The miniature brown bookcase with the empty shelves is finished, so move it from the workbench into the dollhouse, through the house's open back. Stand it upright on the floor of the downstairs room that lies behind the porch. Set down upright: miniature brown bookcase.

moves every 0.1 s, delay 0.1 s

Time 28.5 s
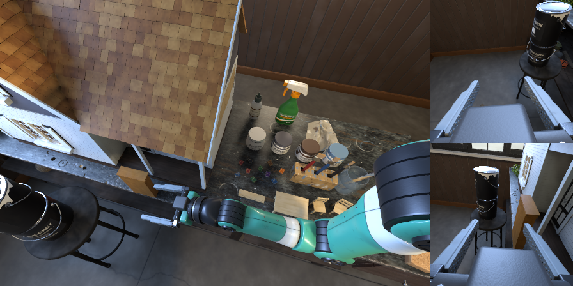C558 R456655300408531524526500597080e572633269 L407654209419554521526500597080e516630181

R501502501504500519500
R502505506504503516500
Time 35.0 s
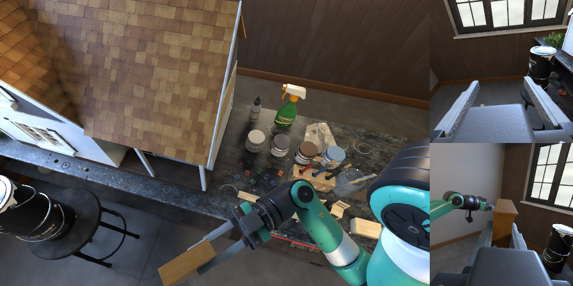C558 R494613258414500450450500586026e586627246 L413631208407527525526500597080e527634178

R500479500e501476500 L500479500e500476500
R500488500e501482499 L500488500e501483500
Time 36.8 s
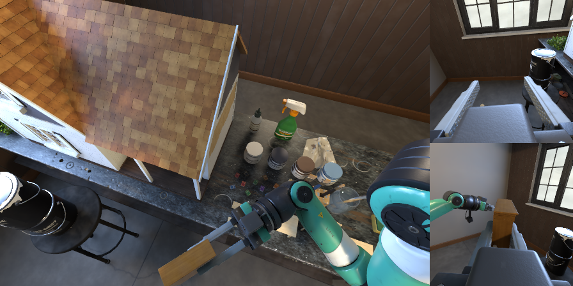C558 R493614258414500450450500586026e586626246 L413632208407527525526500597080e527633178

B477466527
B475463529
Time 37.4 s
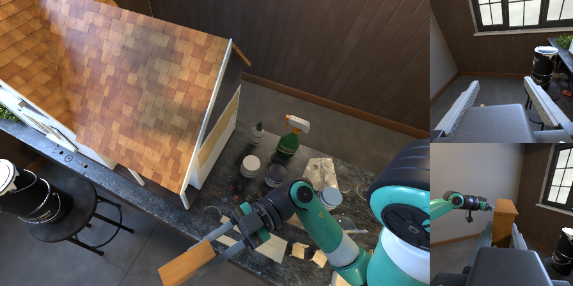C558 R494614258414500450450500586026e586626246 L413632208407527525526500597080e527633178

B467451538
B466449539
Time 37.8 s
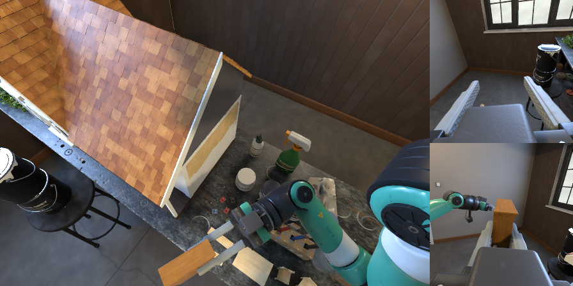C558 R494614258414500450450500586026e586626246 L413632208407527525526500597080e527633178

B462444544
B462443545
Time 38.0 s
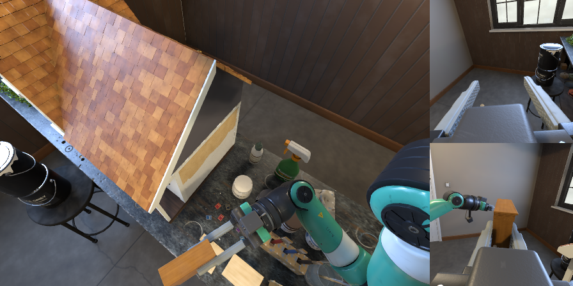C558 R493614258414500450450500586026e586626246 L413632208407527525526500597080e527633178

B461441546
B460440546
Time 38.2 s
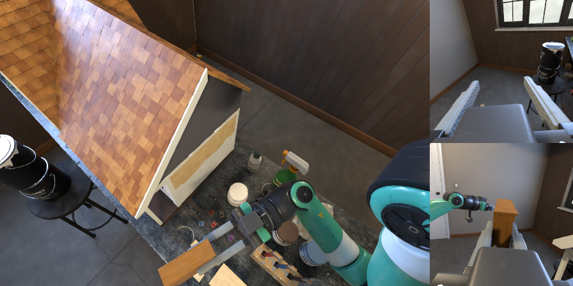C558 R494614258414500450450500586026e588626249 L413632208407527525526500597080e531633180

B459439547
B459438548
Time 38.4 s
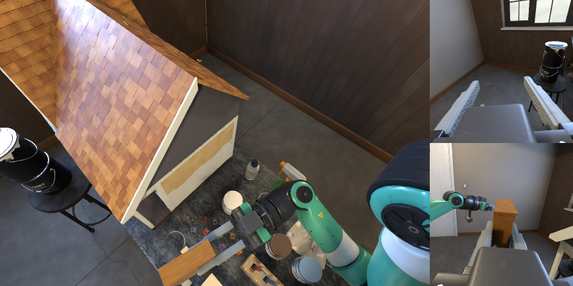C558 R494614258414500450450500586026e586626246 L413632208407527525526500597080e527633178

B459438549
B458437549
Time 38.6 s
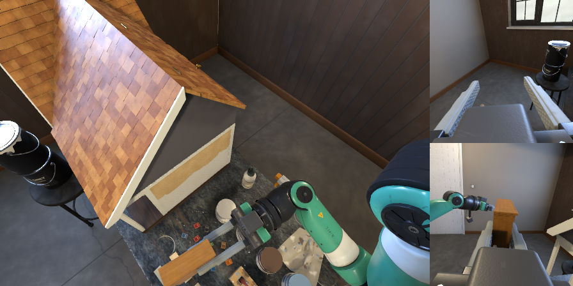C558 R494614258414500450450500586026e588626249 L413632208407527525526500597080e531633180

B458437549
B458436549
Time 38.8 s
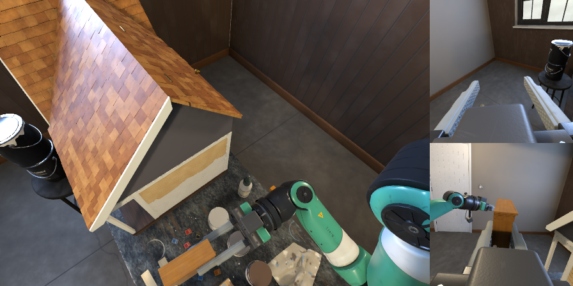C558 R494614258414500450450500586026e589626249 L413632208407527525526500597080e531633180

B458437549
B458437549
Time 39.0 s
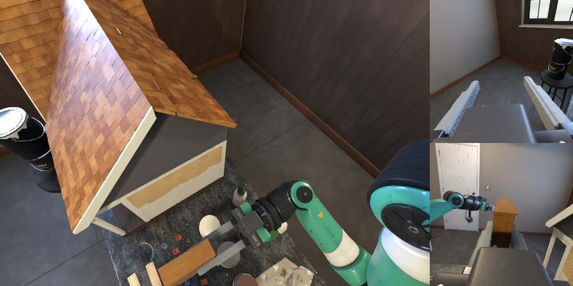C558 R494614258414500450450500586026e586626246 L413632208407527525526500597080e527633178

B458437549
B459437548
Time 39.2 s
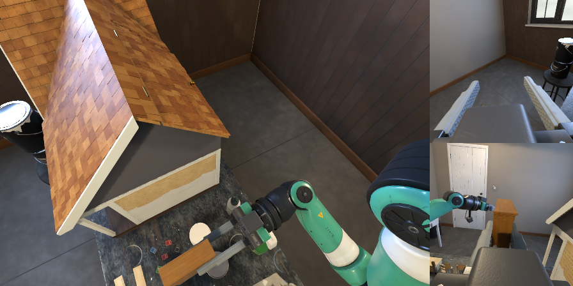C558 R494614258414500450450500586026e589626249 L413632208407527525526500597080e531633180

B459438547
B459439547
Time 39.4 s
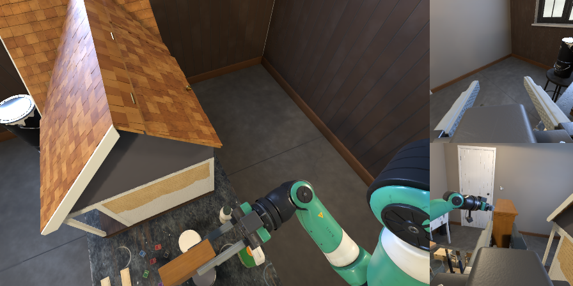C558 R494614258414500450450500586026e586626246 L413632208407527525526500597080e527633178

B460441547
B461442546
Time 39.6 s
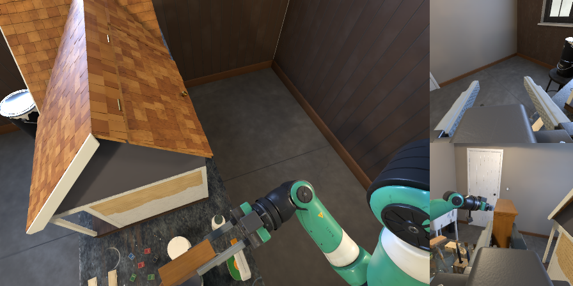C558 R494614258414500450450500586026e586626246 L413632208407527525526500597080e527633178

B462443544
B463444543
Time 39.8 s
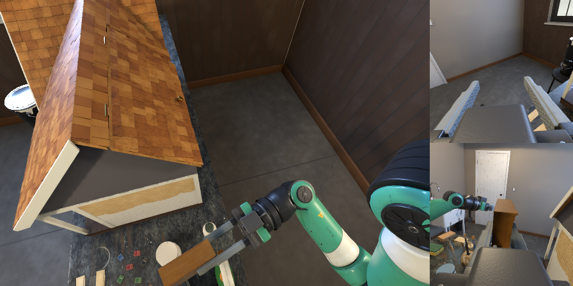C558 R494614258414500450450500586026e588626249 L413632208407527525526500597080e531633180

B464446542
B464447541
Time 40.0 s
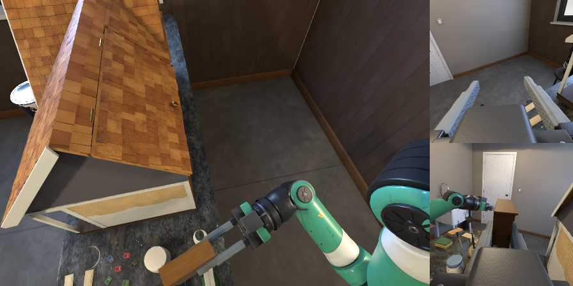C558 R494614258414500450450500586026e586626246 L413632208407527525526500597080e527633178

B465449540
B467452538
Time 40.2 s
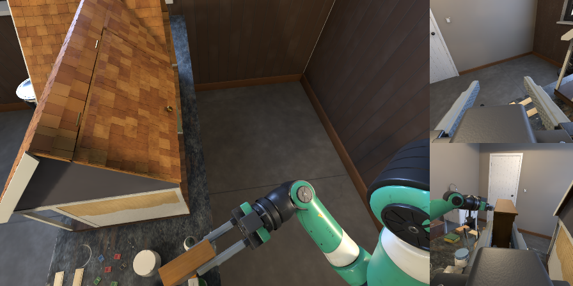C558 R494614258414500450450500586026e588626248 L413632208407527525526500597080e531633180

B469454536
B470456534
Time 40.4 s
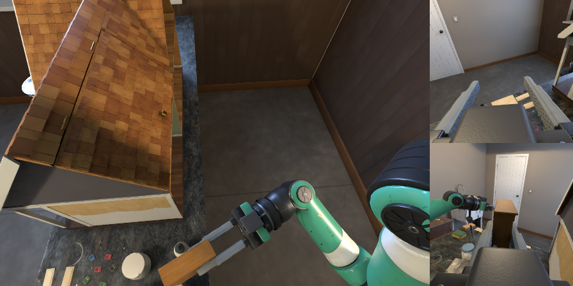C558 R494614258414500450450500586026e586626246 L413632208407527525526500597080e527633178

B472458533
B473461531
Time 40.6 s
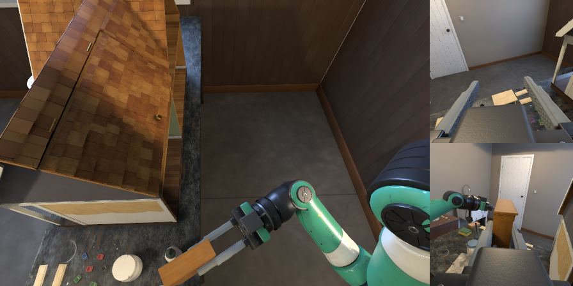C558 R494614258414500450450500586026e586626246 L413632208407527525526500597080e527633178

B475464528
B476466526
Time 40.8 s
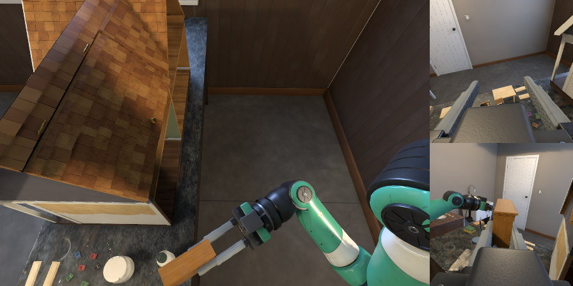C558 R494614258414500450450500586026e587626247 L413632208407527525526500597080e530633179

B478469524
B480472522
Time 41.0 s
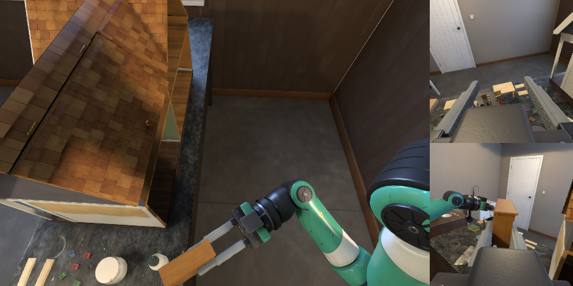C558 R494614258414500450450500586026e587626247 L413632208407527525526500597080e529633179

B483475520
B485478518
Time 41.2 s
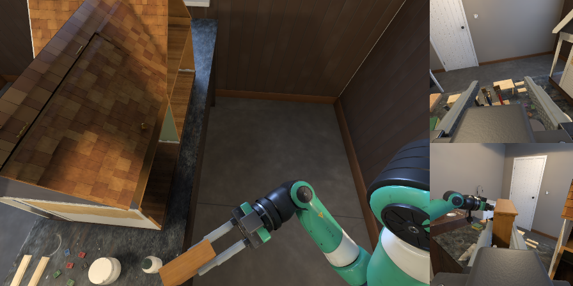C558 R494614258414500450450500586026e586626246 L413632208407527525526500597080e527633178

B487481515
B488484513
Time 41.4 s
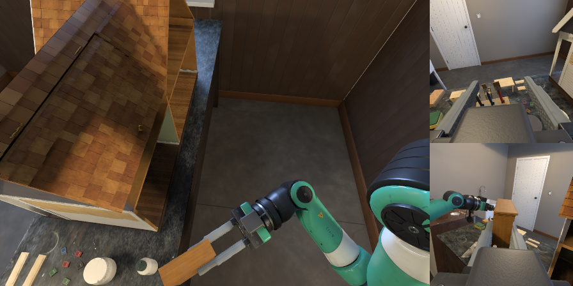C558 R494614258414500450450500586026e586626246 L413632208407527525526500597080e527633178

B490487511
B493490508
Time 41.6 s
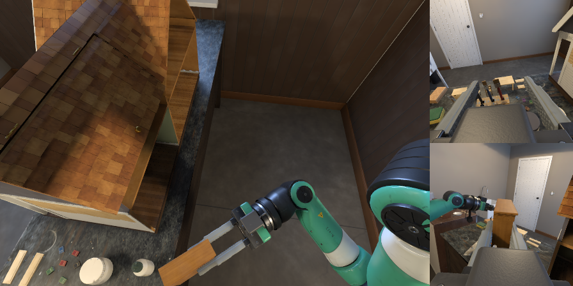C558 R494614258414500450450500586026e586626246 L413632208407527525526500597080e527633178

B496493505
B498497502
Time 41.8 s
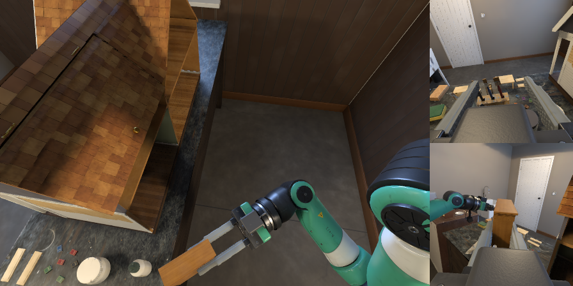C558 R494614258414500450450500586026e586626246 L413632208407527525526500597080e527633178

hold
hold
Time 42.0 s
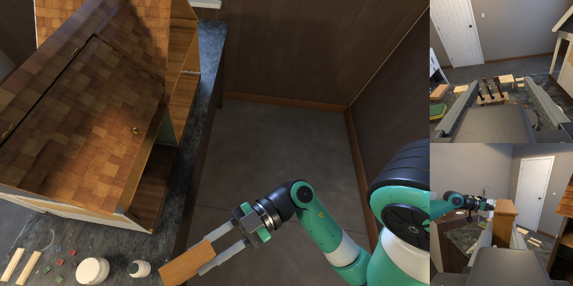C558 R494614258414500450450500586026e586626246 L413632208407527525526500597080e527633178

hold
hold
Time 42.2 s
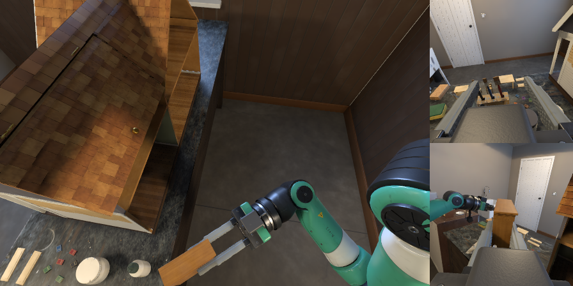C558 R494614258414500450450500586026e586626246 L413632208407526525526500597080e527633178

R497504505500502500500
R494510512500506500500
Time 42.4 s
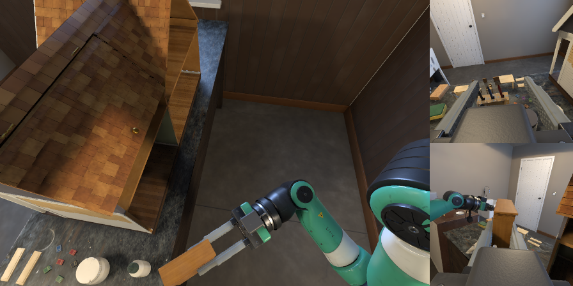C558 R493615259413500450450500587026e586626246 L413632208407527525526500597080e527633178

R488519522500511500500
R483526531500516500500
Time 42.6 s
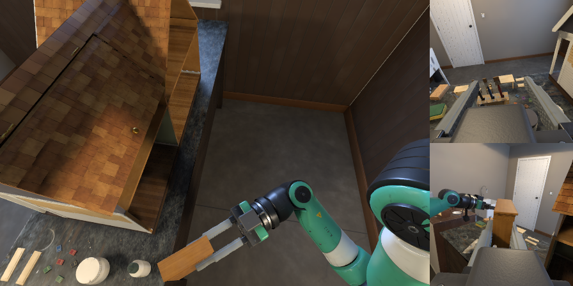C558 R492617261411500453453499589026e586626246 L413632208407526525526500597080e527633178

R479532538500519500500
R478535541500520499500
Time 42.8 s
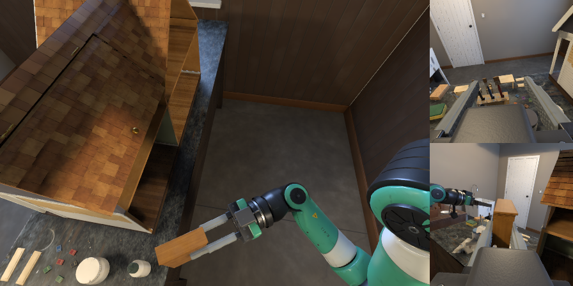C558 R488623269406499466466500594026e586626246 L413632208407527525526500597080e527633178

R478536543500521499500
R479536544500522499500
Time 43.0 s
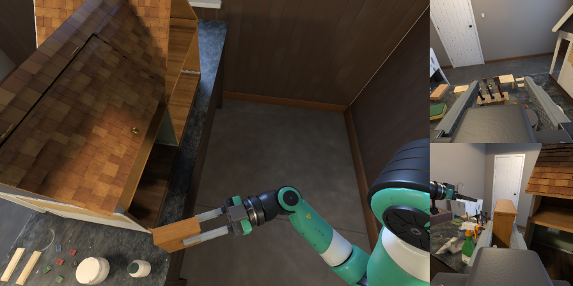C558 R484628275403499475475500597026e586626247 L413632208407527525526500597080e527633178

R483537544500522499500
R488537544500522499500
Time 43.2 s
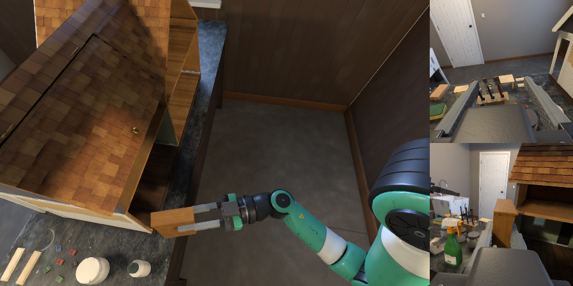C558 R481635283401499488488500599026e587627250 L413632208407527525526500597080e527633178

R493536545500522499500
R496536545500522499500
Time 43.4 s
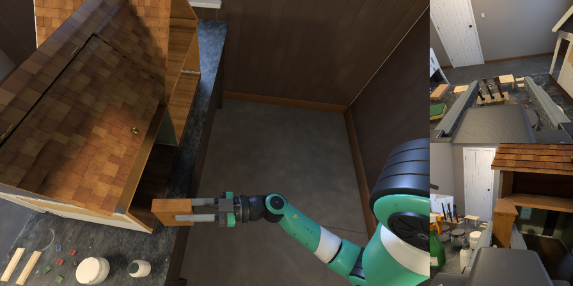C558 R479642291400499502502500600026e586628252 L413632208407527525526500597080e527633178

R498537545500522499500
R498537544500521499500
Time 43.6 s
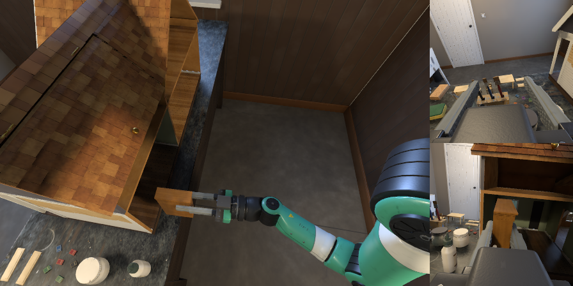C558 R478648300401499515515500599026e585629254 L413632208407527525526500597080e527633178

R494534540500519499500
R486530535500516499500
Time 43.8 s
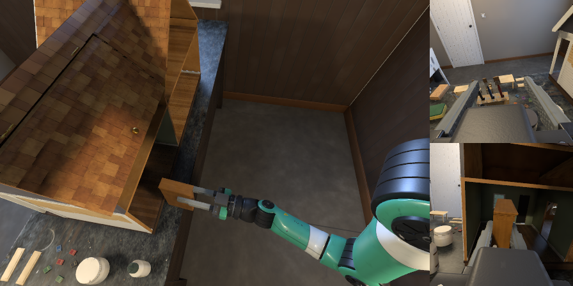C558 R478655308404499528528500596026e583630257 L413632208407527525526500597080e527633178

R472523526500511499500
R458515517
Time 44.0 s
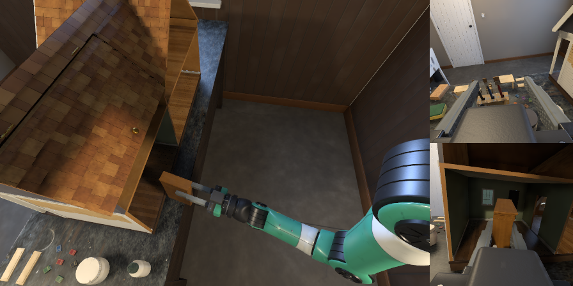C558 R475660314407499537537500593026e579632262 L413632208407527525526500597080e527633178

R449508508499499499500
R445505503499494499500
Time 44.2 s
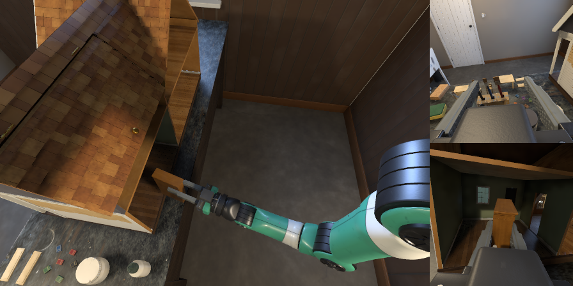C558 R464663317408499539539500592026e568634269 L413632208407526525526500597080e527633178

R446505500500489499500
R448505498500487500500
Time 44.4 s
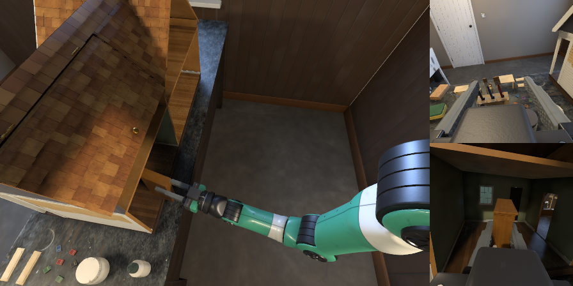C558 R456664317406500535535500594026e564634271 L413632208407526525526500597080e527633178

R455507498500488499500
R464507498499490499500
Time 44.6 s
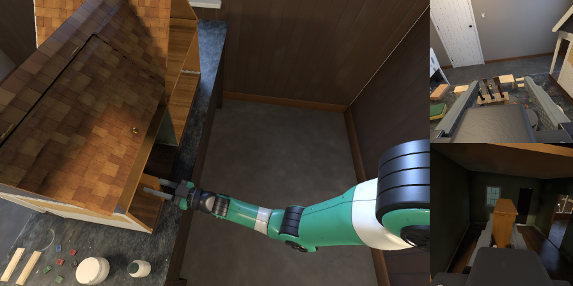C558 R446665317404499527527500596026e554633276 L413632208407526525526500597080e527633178

R477507499500493499500
R488507499500496499500
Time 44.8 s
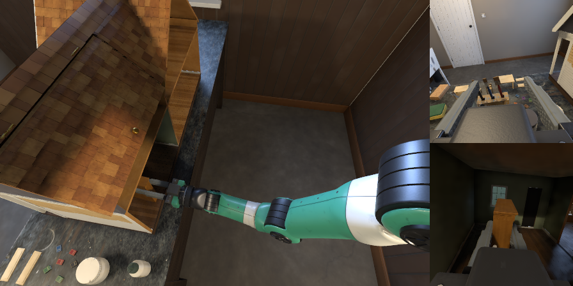C558 R439666317402500520520500598026e543630282 L413632208407526525526500597080e527633178

R495505499500498500500
R498504500
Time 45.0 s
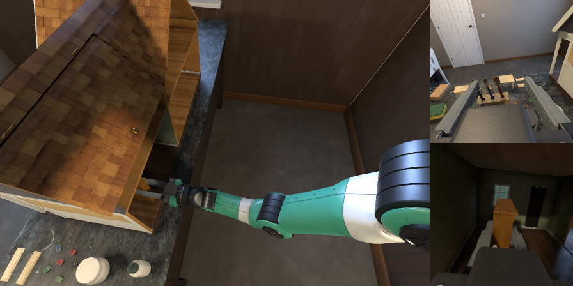C558 R438667317402500519519500598026e541629284 L413632208407526525526500597080e527633178

hold
hold
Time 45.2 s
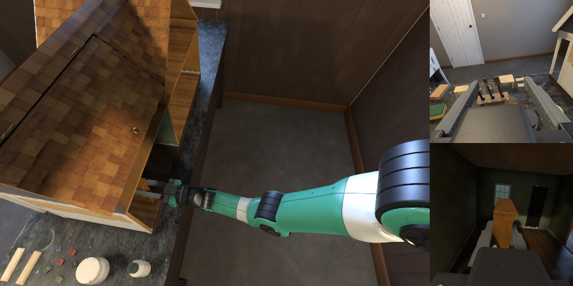C558 R438668317402500519519500598026e540629284 L413632208407526525526500597080e527633178

hold
R500500500500500500534
hold
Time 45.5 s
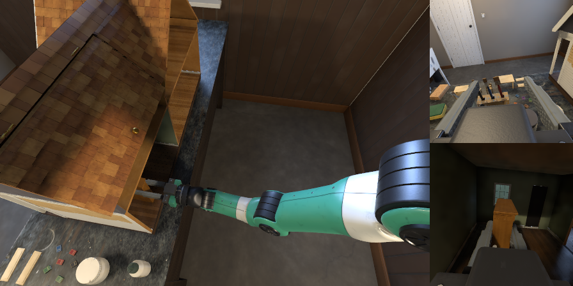C558 R438668317402500519519500598026e540628284 L413632208407526525526500597080e527633178

hold
hold
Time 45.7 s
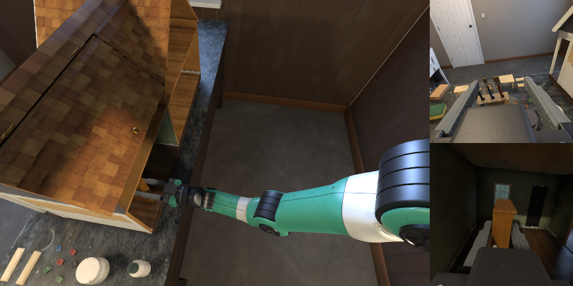C558 R438668317402500519519500598041e540628284 L413632208407527525526500597080e527633178

hold
hold
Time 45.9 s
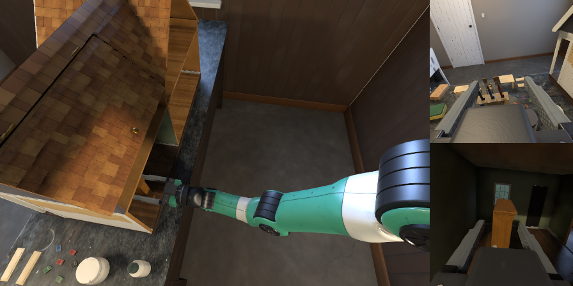C558 R438668317402500519519500598060e540628284 L413632208407527525526500597080e527633178

R501500499
R507500498
R514500497500500499500
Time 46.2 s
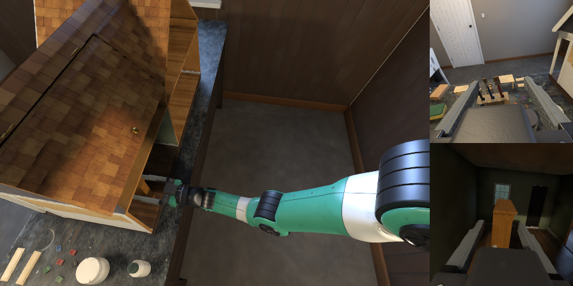C558 R438668317402500519519500598060e540629284 L413632208407526525526500597080e527633178

R526500496
R537500494
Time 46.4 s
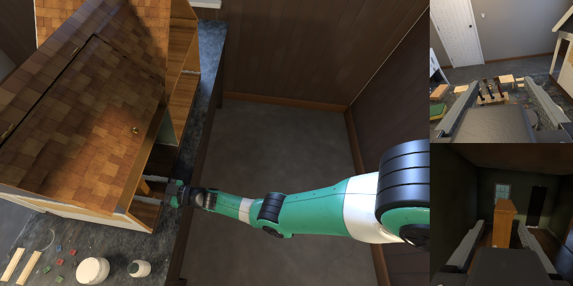C558 R440668316402500519519500598060e543630283 L413632208407527525526500597080e527633178

R548500492
R552500490
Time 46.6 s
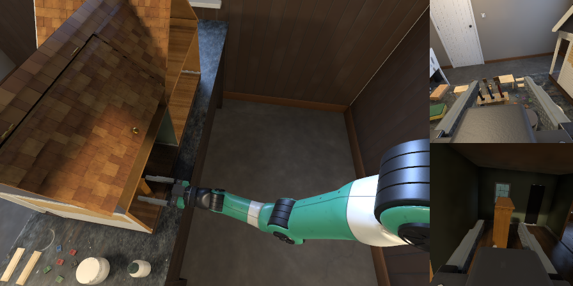C558 R446668315402501519519500598060e550632279 L413632208407527525526500597080e527633178

R545499492
R533499494
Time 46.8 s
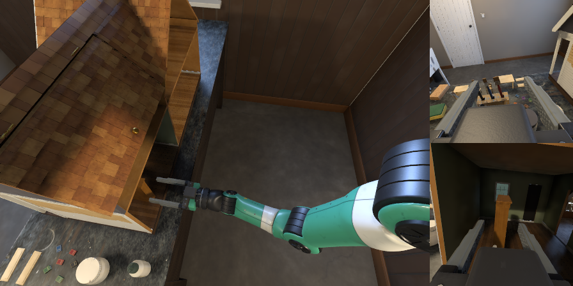C558 R456668313402501519519500598060e560634274 L413632208407527525526500597080e527633178

R518499497
hold
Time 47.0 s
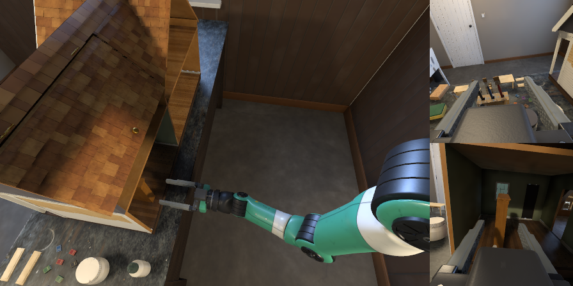C558 R463668312402501519519500598060e565634271 L413632208407527525526500597080e527633178

hold
hold
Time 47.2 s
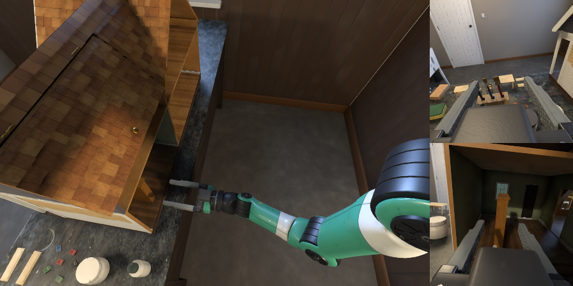C558 R465668311402501519519500598060e566634270 L413632208407527525526500597080e527633178

R500500500
hold
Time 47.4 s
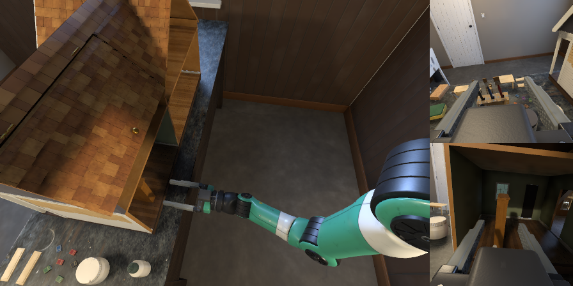C558 R465668312402501519519500598060e566634270 L413632208407526525526500597080e527633178

hold
hold
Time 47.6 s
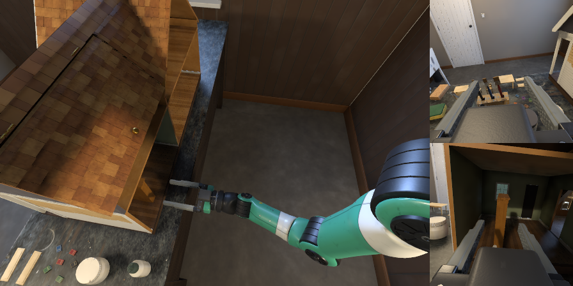C558 R465668312402501519519500598060e566634270 L413632208407526525526500597080e527633178

hold
hold
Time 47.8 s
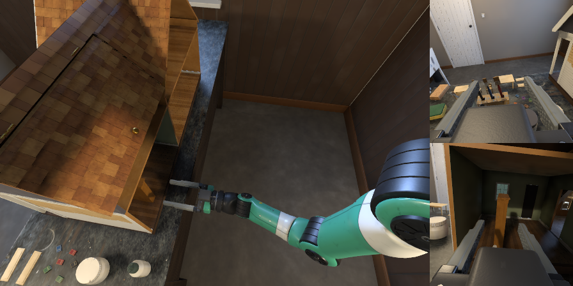C558 R465668311402501519519500598060e566634270 L413632208407527525526500597080e527633178

hold
